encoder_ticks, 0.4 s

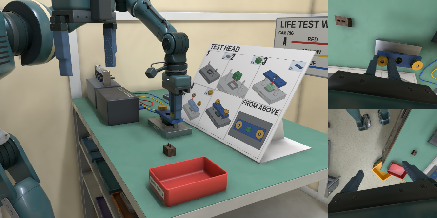R joints 104 6 -78 84 -77 104 -99, 415 42 1109, 0 0 -100, 0 100 0, 110. L joints -43 123 20 103 110 -59 73, 428 387 918, 0 0 -100, -73 68 0, 27. Torso joints 382. Base. Camera 776 -362 1178, -44 85 -29, 89 46 -1
3234,2114,1159,3000,1172,3236,922,110,1559,3451,2279,3221,3297,1372,2880,27,382,0,0,2048

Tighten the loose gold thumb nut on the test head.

3234,2114,1159,3000,1172,3236,922,110,1525,3411,2341,3221,3256,1332,2263,0,382,0,0,2048
